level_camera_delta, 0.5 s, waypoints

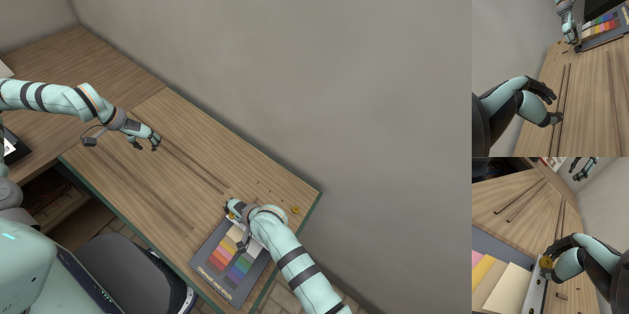R 69 679 191, 0 100 -1, -61 1 80, 18, tips 9 25 104, 21 55 105, 5 56 104. L -211 578 366, 0 100 0, -99 0 -12, 25, tips 13 -21 104, 20 -58 105, 5 -58 105. Base. Camera 1599, 10 85 51, 99 -11 0

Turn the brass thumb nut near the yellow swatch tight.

R500499501500567500484t508523491i497487495m500488495 L500500501500499500501t500500500m500500500 B500500500
